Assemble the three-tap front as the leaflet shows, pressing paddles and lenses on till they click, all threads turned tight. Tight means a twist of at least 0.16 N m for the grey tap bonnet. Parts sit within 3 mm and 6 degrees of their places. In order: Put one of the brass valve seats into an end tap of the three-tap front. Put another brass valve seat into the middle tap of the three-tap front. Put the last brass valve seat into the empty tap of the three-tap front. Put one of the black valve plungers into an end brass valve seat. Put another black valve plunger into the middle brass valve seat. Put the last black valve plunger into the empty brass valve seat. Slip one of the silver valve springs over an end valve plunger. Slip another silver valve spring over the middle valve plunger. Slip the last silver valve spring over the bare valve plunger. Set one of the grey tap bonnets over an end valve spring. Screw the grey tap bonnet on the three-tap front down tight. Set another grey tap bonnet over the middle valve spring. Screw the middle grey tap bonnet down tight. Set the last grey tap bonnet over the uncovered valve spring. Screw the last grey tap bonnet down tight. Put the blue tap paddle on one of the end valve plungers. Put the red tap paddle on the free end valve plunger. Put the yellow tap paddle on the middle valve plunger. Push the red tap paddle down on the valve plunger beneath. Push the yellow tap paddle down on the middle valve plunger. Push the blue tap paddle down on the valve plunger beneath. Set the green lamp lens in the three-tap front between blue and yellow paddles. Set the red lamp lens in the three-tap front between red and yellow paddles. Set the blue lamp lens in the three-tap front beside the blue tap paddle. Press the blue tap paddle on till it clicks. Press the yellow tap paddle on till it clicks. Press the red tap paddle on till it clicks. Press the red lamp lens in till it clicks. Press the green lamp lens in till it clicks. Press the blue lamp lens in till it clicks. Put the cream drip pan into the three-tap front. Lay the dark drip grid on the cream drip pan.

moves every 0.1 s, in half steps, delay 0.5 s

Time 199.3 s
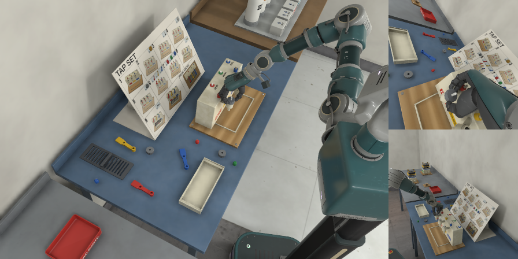C553 R556763488499600500401500484029t514525624i524569625m506569626r491541557l478541552e641663484

R500498498500396500500l501497503
R500498498500394498500i500501500r500501505l500499505
R500498498500394498500t501499501r500500504l500500503
R502500498500394498500m500499500l500500503
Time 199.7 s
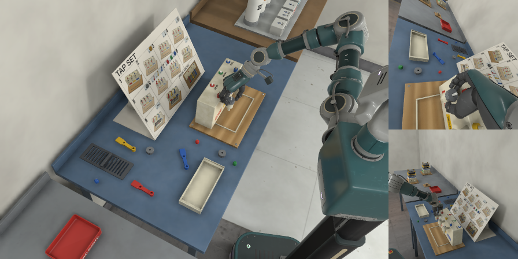C553 R556763488500600501412500453035t514522624i524572625m506572626r490541557l478541552e642671486

R502500498500394498500r500500502
R502500498502396498500t500502500m500498500r500499503l500500503
R502498498502424498500t500506500i500496501m500494500
R502498498502460498500
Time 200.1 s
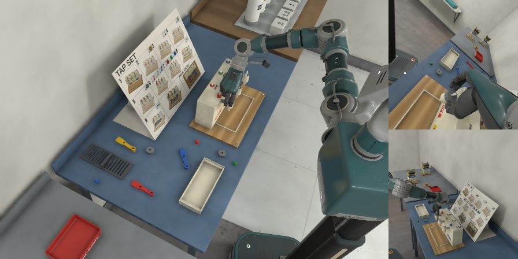C553 R556763488499600500476500403037t514521624i524573625m506574626r490541561l479539556e626684490

R504500499t500505500i500495500m500494500
R504500499500500498500t500500499i500493500m500499500
Ri500493499
R502500498500500500500t501513497i499495498m500493497l501500499
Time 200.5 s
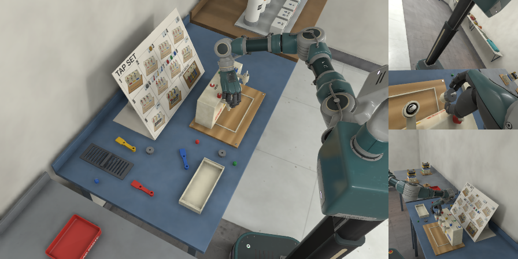C553 R555763488499600500542500409037t515521625i524573625m506573626r490541564l478539558e616690490

R502500498502502500500t503529491i498489496m500486494r500501498l501500497
R502500498502510500500t505539484i497482493m500481491r500500497
R502500498500540500500t503532488i498485495m500484493l501500497
R505502497500580500500t504533487i497483495m499482493r500500497l501500498
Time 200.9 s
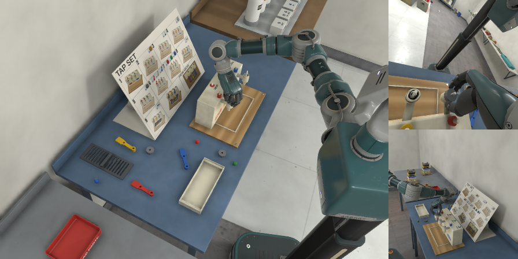C553 R556763488500600500557500418029t515524625i524568626m506568626r490540566l478539560e613692489

R505502497500608500500t505537484i496481494m499481492r500500497l500500498
R503502497500618502500t507540482i496481493m499479491l500500498
R503502497500622502500i497481493r499500497l500500498
R503504497500622500500l500501498
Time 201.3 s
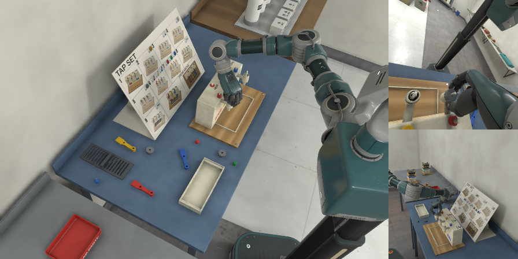C553 R555763488500600501554501416025t515527624i524567625m506567625r491540564l479539557e613691490

R501504496500622500500m500480491r500501497l500501498e574442482
R501504496500622500500
R500502498500590502500t513540482l500501499
R500500500500542502500t517540481m498479490r499501499l500501499
